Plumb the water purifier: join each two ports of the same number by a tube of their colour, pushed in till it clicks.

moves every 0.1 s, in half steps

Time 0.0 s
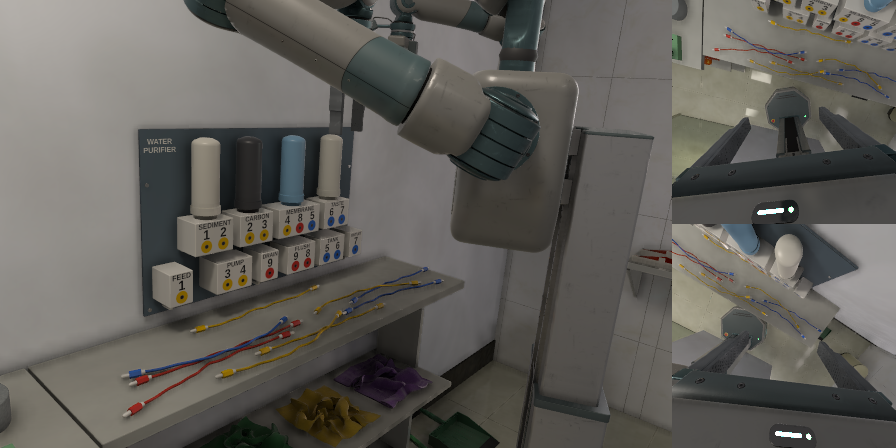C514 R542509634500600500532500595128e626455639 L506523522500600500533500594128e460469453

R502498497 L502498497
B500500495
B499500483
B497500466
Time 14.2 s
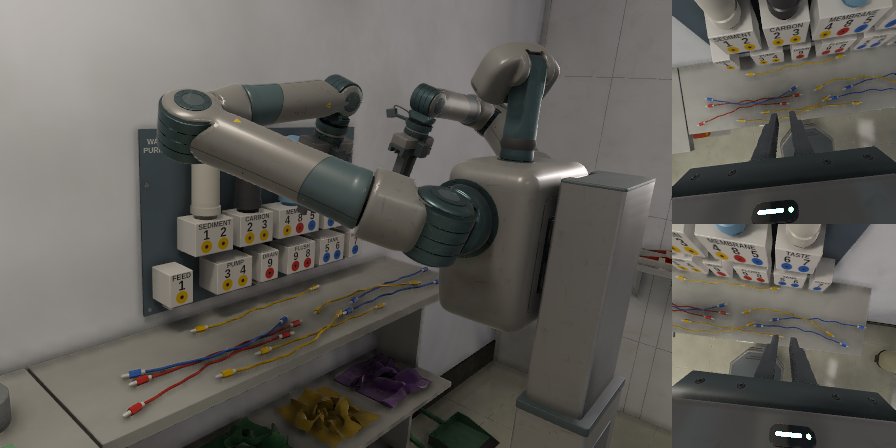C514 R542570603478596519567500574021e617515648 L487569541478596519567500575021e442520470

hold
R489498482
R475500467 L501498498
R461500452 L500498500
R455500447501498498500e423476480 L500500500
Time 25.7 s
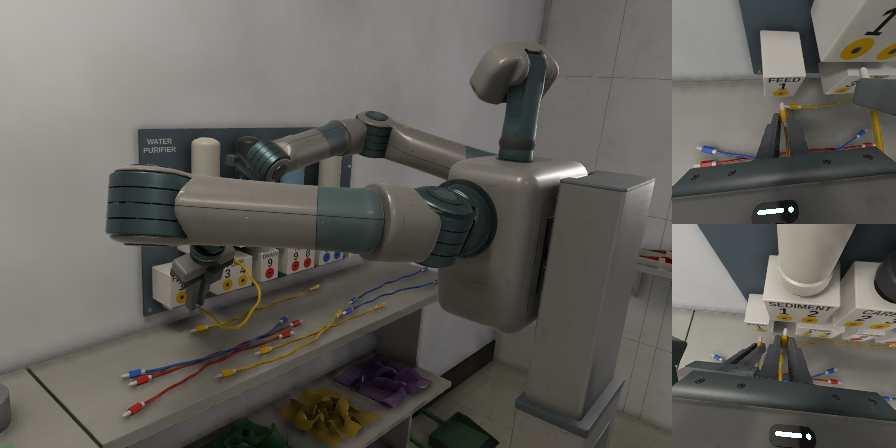C514 R438598545457586529568509573014e526527586 L426626531474584547564479574013e444542419

hold
hold
hold
hold
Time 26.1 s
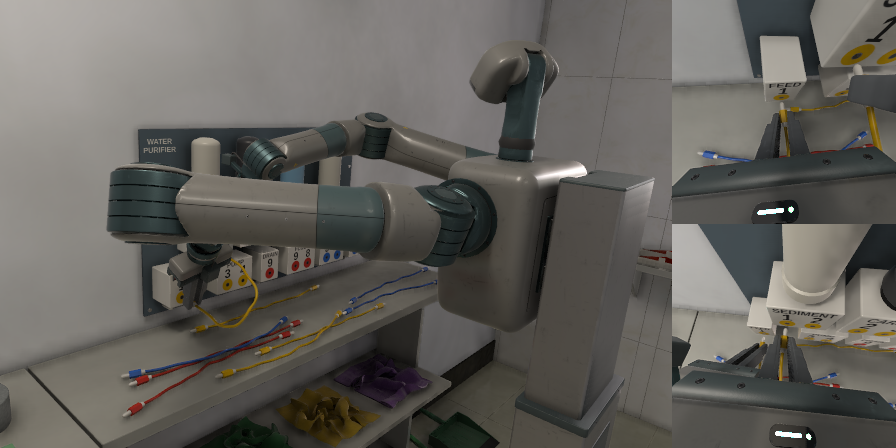C514 R435598545456586527566510574014e525528586 L425626532474584547565479573013e444542420

R503498500
hold
L503498502
L506498505
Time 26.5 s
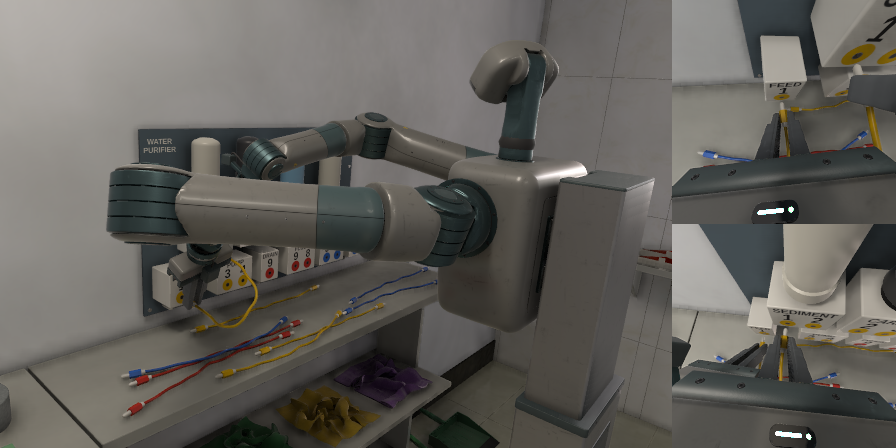C514 R435598545456586528566510574014e525528586 L425626532474584547565479573013e444542420

hold
hold
hold
R501496506504500505500 L498498503497504498500
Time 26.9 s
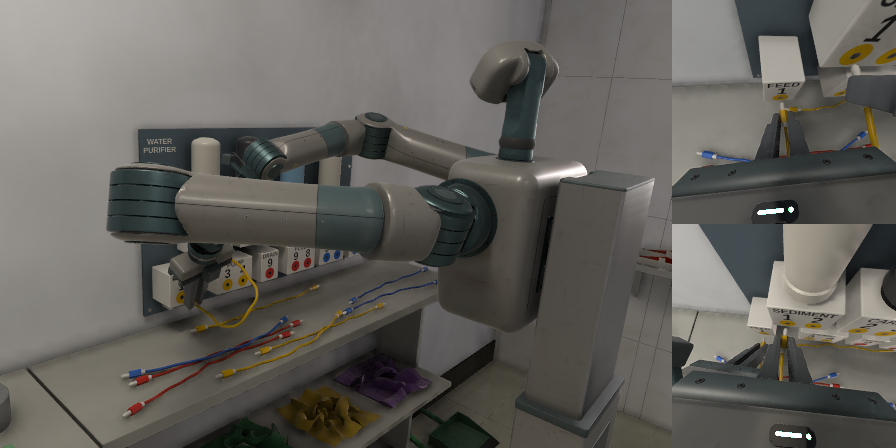C514 R435598545456586528566510574014e525528586 L425626533474584547565479573013e444542420

R498496509507500508500 L492498507495506496500
R495496511 L490496510
R491498513 L492496511
R489498515 L491496513
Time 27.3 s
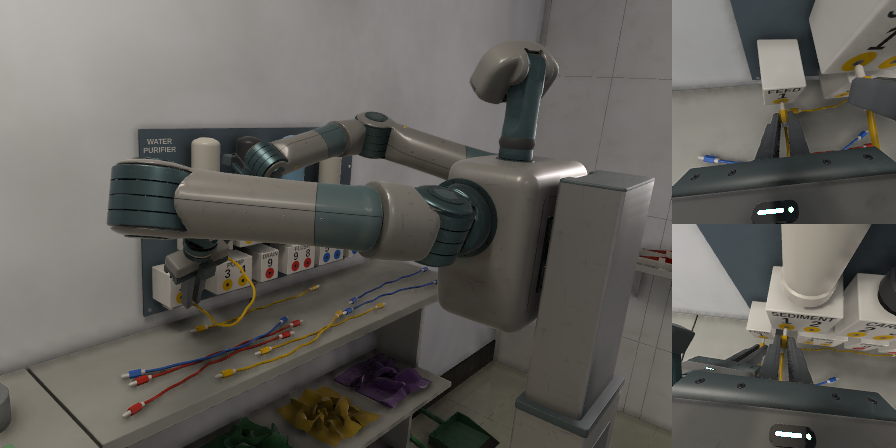C514 R434598547454583530566510574014e525528586 L423626534477586546567479572013e443540423

R489498515500500503500 L488498513
R488498516 L485498517
R485498521 L486498519
hold
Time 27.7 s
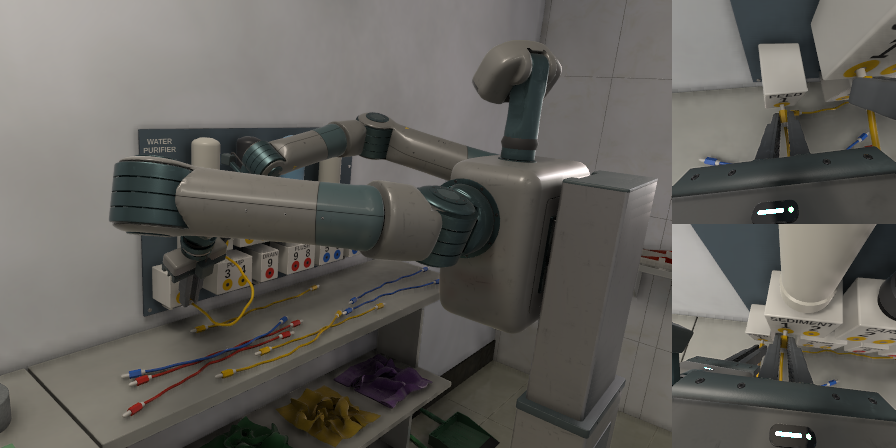C514 R433597548454583530566510574014e525529586 L422626535477586545566479572013e442540425

R487500518503500502500 L487498515
hold
hold
R483498523502502504500 L483496520505500504500
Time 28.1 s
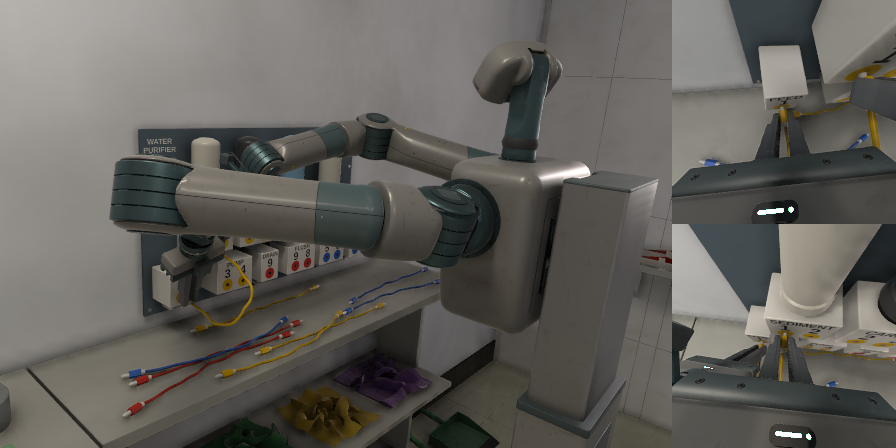C514 R432598549454583530566510575014e525529586 L421626536478586545567479572013e442540426

R475498534504502505500 L474496528505500506500
R469498542505504506500 L468496534507500508500
R463500550507504508500 L463494537
R461500553507504510500 L460494540508500509500
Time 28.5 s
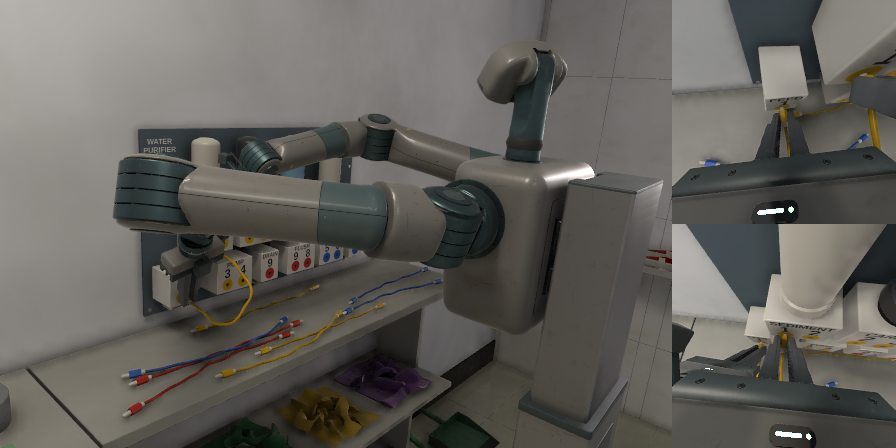C514 R431597550454583531566509574014e525530585 L421626536478587545567479572013e442540427

R465500548 L462494539510500510500
L463494537
R467500545 L473498530
R478500531506502509500 L483498520506500505500
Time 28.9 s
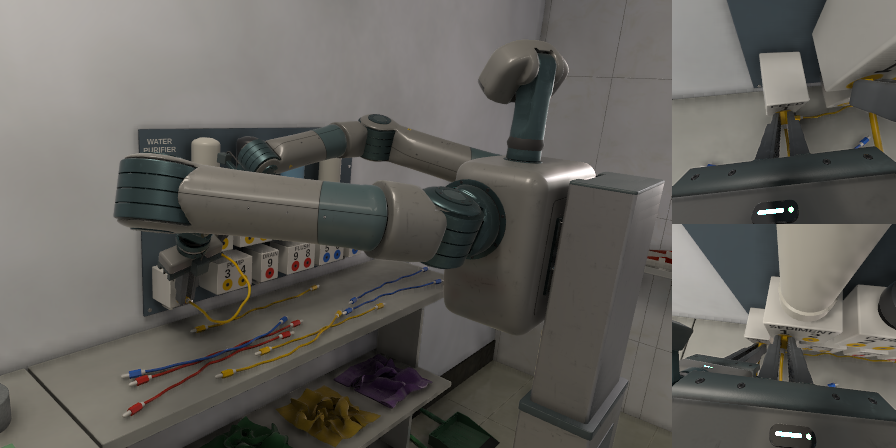C514 R431597550454584530566509574014e525530586 L419625537477586546567480571013e441540429

R489498515504502505500 L496500509503498502500
R499498502500500503500 L504500501502498501500e506498482
R506498495499500502500 L510502497501498498500e505496486
R506498495 L511502498e503498492
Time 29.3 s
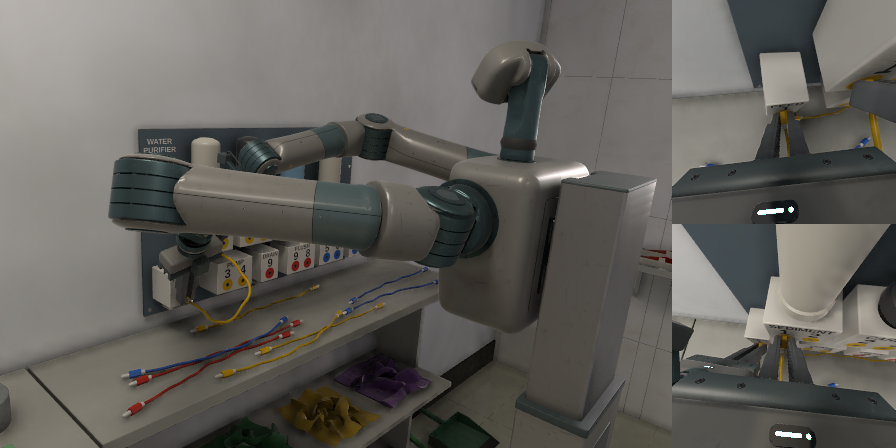C514 R431597550454584530566510574014e525529586 L419625537477586545567480572013e442539427

Le501502496
hold
hold
hold
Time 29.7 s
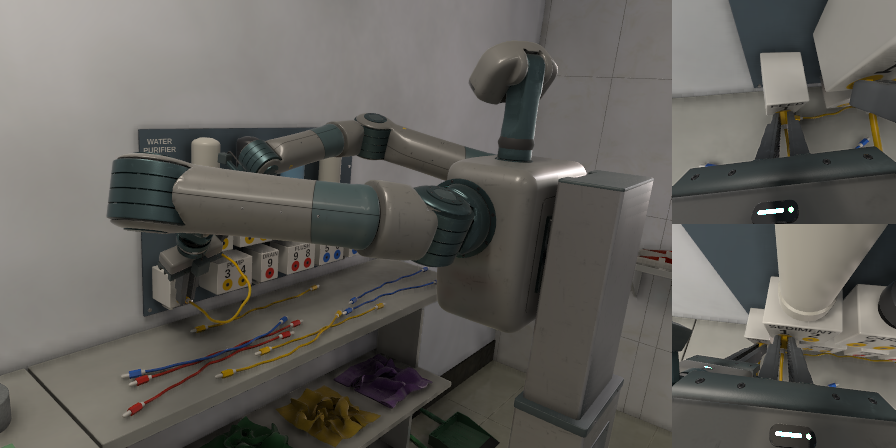C514 R431597550454583530566510574014e525528586 L419625537477586546566479572013e442539426

R505498496500500500510 L508502499498502499510
R507494498500500500507 L508498499498502499508
R518478496 L514480488
R533458502 L517454477
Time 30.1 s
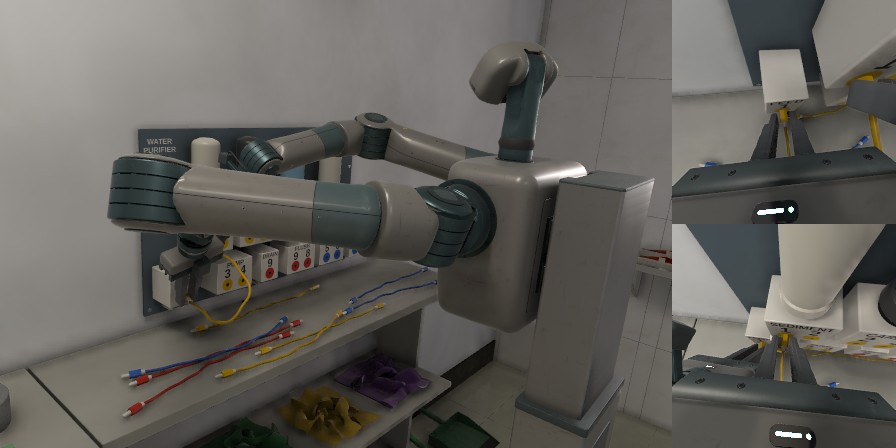C514 R431597549454583530566510574021e526528586 L420626537478586546567479572021e442539425

R559452524500504500500 L526432472500494500500
R582460548500510500500 L533418475498488499500
R596482573498518499500 L541418488497478500500
R601504586500524497500 L545422503494472501500e499456524
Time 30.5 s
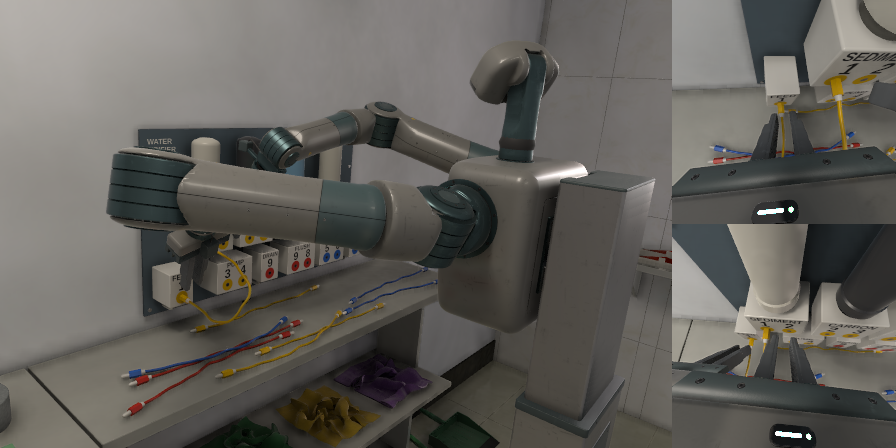C514 R444590556455583532570510571021e532521596 L425612532475586544562479576021e445535419

R603522593501528496500 L546430512494470501500e496448542
R602528595501530496500 L544432515494468498500
R603530593501530496500 L547440514494468498500
R603528593500530497500 L549446518496466499500
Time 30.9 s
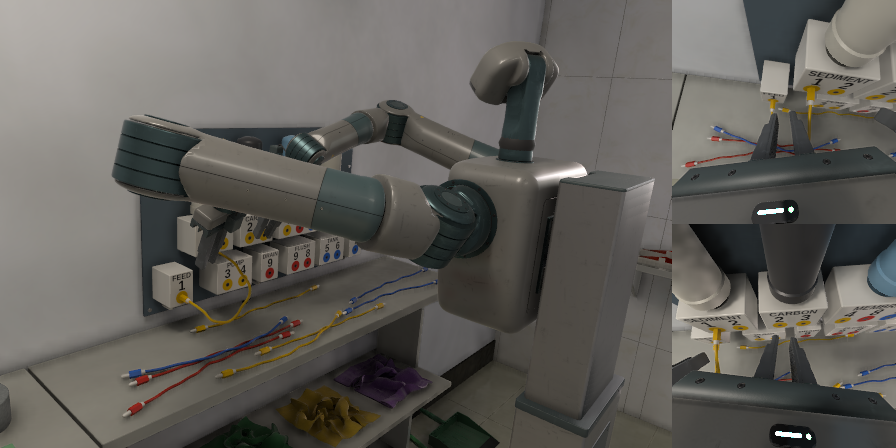C514 R461594573462584539581509558021e541520609 L433600534467588535546482587021e444526427

R604528591500530497500 L555460523494468501500
R603530593500532497500 L556468531496468499500
R601530592501532496500 L560480537494468498500
R601528592501530496500 L560486539494466498500e503452614
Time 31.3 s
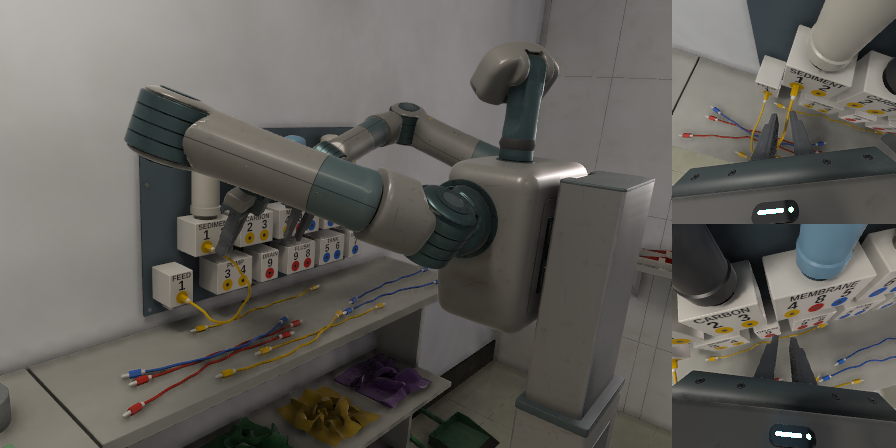C514 R479600589471584545590508542021e551521621 L442594539462589526527484595021e444517443

R603528590501530496500 L562492541494466498500e508454618
R604526591500530497500 L565494540496468499500e514460617
R604528589500530497500 L567500544497468498500e517470619
R603526590500530497500 L569508548497468498500
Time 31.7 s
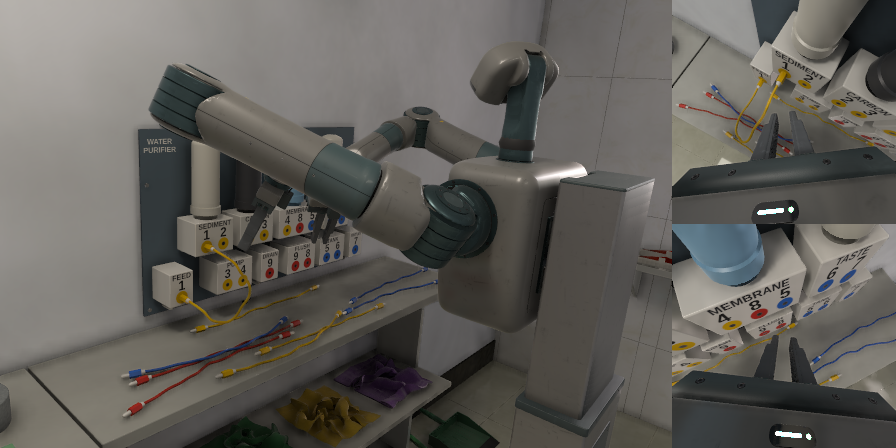C514 R496605605481585550597507525021e564524633 L453593547458590515507487599021e446509463

R601528589500530497500 L571518552495468496500
R601528589500530497500 L573524556495468496500
R602528587500528497500 L573526559497468498500
R602528587500528497500 L575528557497466498500e541506627
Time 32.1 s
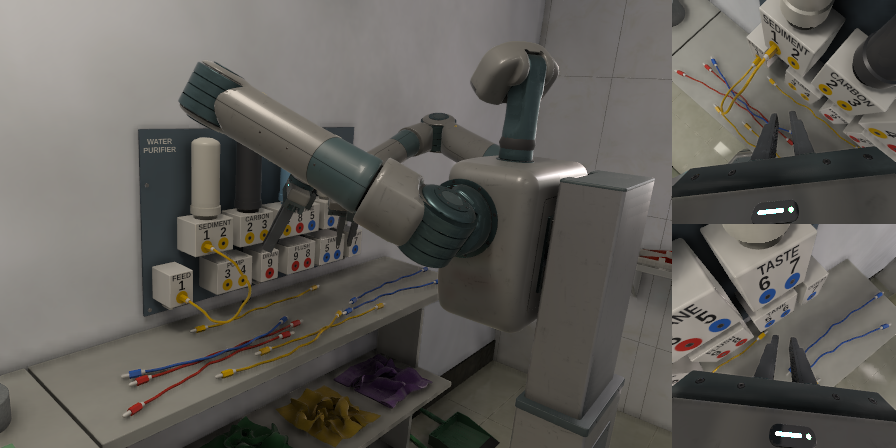C514 R512609620490585551599506509021e579527642 L464597556458591505489490599021e451508487

R602526587500530497500 L576532558498466496500e546512623
R602526587500530497500 L578534560498468496500
R601526586500530497500e595522533 L578540562498468496500
R601528586500530497500e599518528 L577542564498468496500
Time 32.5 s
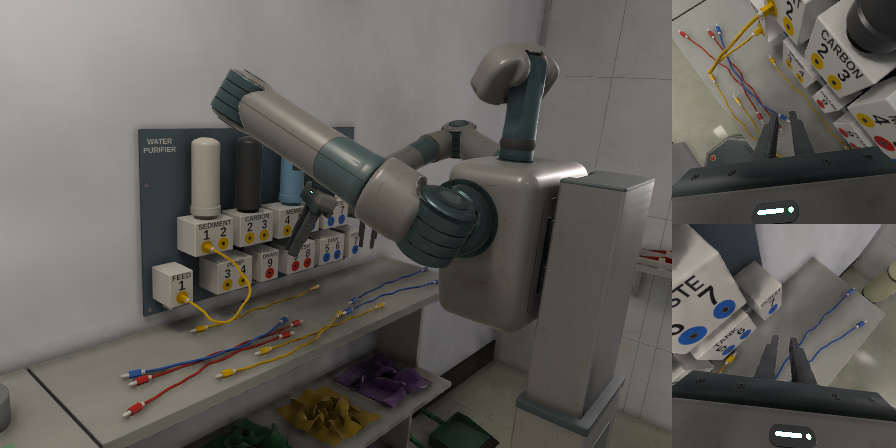C514 R532615638502586552599504489021e596532650 L479604568460592493466492594021e459510509

R599526585500530497500 L577546564498468496500
R599526585500530497500 L579548565499468494500
R598526582498528499500 L579548565499468494500
R600526583498528499500 L579548565499468494500
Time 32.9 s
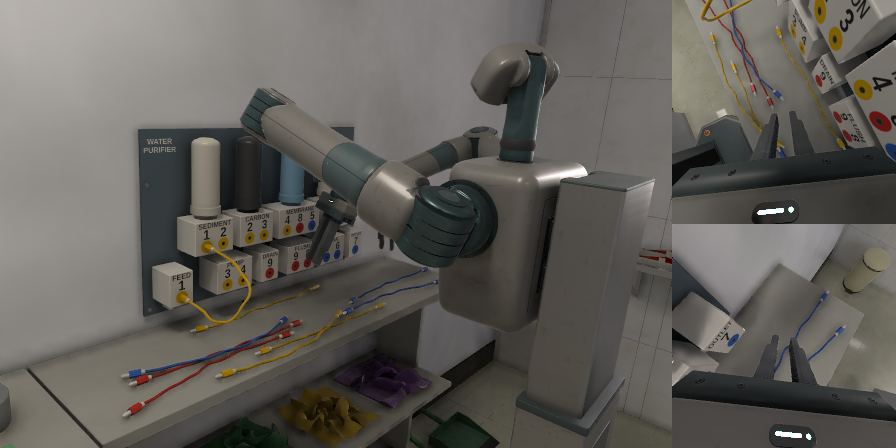C514 R550621654512586549596503471021e615536654 L493612580465592484448495585021e469519527

R600526583498528499500e591524505 L579548565501468496500
R600526583500530497500e586518501 L579548565501468496500
R598526582500530497500 L579550565501468496500
R598526582501530498500 L579550565501468496500
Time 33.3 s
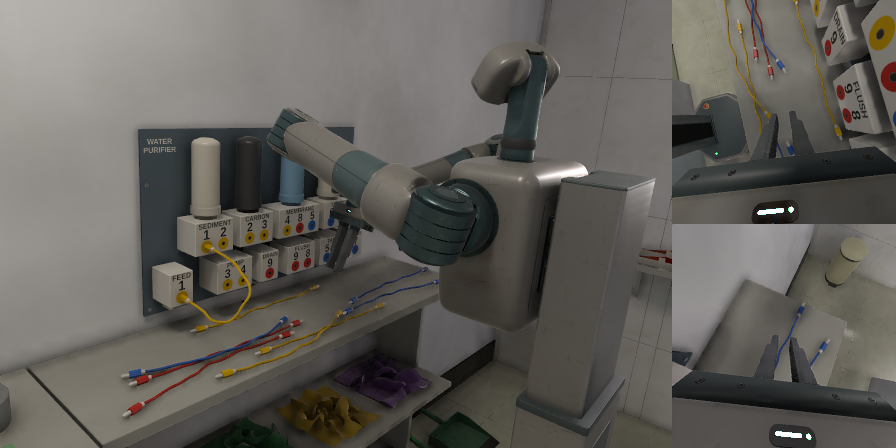C514 R565625667520587546590502457021e631540654 L505620591471593477433497574021e481529542

R596528583501528498500 L579550565501468496500
R594530579500528500500 L575552563501468496500
R577540567498528499500 L563560553502468497500
R558548553498526499500e510522500 L545564543502472497500
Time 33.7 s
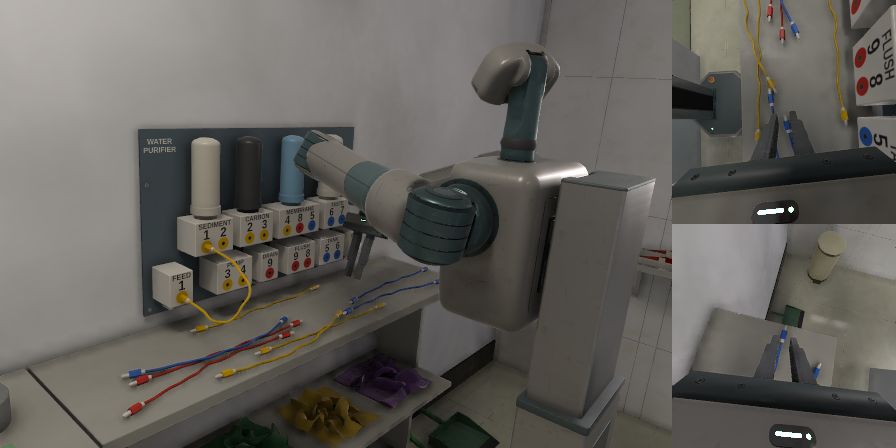C514 R584632684530587540579501439021e643544653 L520631605480593471418500557021e495541553

R529550531501520498500e485516504 L523560527504478498500
R509544514503514500500 L506550512503486500500
R499526502 L499530502
hold
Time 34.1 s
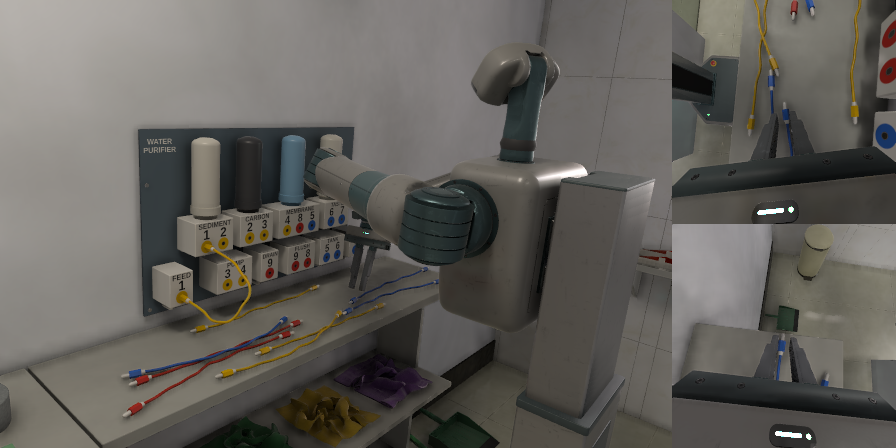C514 R587640688534587537573500432021e641547653 L523641608484594470412500548021e499549556

L501500498
R501498498
hold
hold
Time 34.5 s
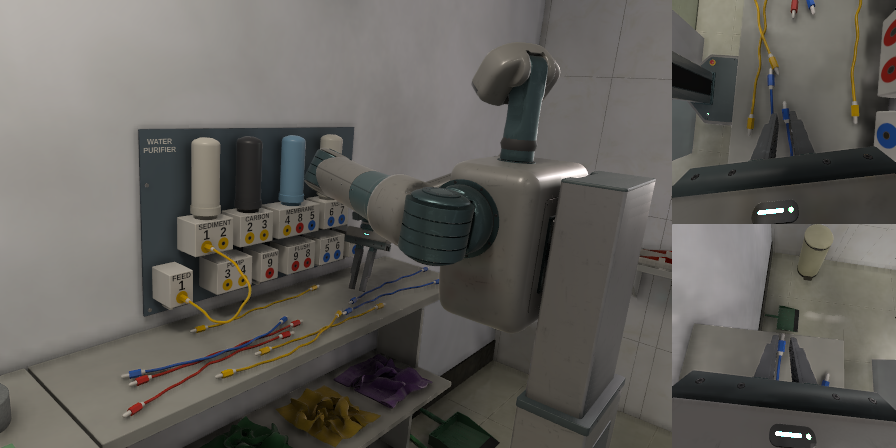C514 R587641689534587537573500431021e641547653 L523641609483594470412500548021e500549556

hold
L499498494
L496498492500498500500
hold
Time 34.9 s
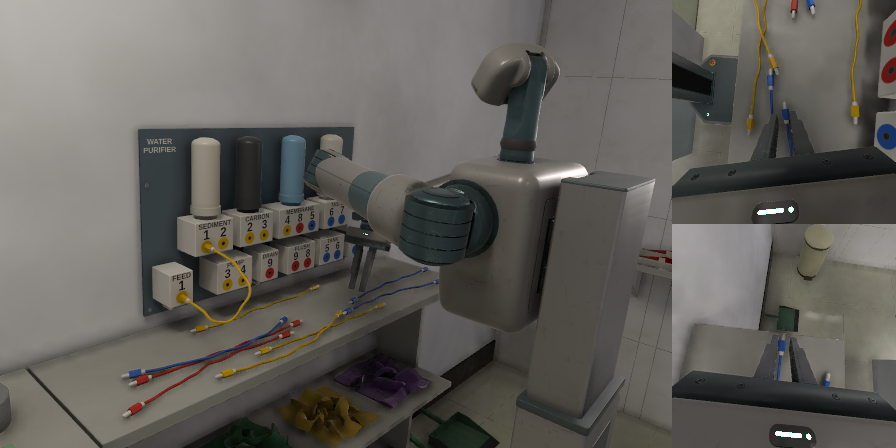C514 R587641689534587537573500431021e641547653 L523641608483594470412500548021e499549555

hold
hold
hold
R498516493500502500500 L498516496500502500500
R495534489 L495536496
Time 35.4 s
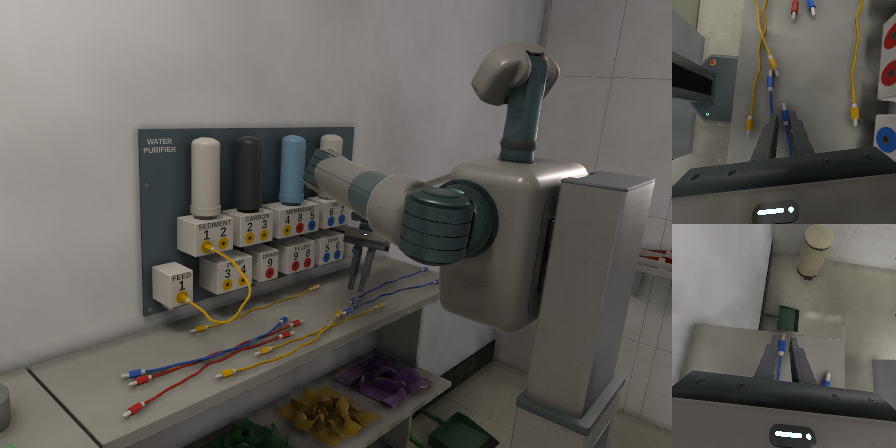C514 R587641688534587537573501431021e641547654 L522642608484594470412500548021e499549555

R494544488498502499500 L495546496
R496538492 L497540498501502498500
R498522496500502500500 L500524497
hold
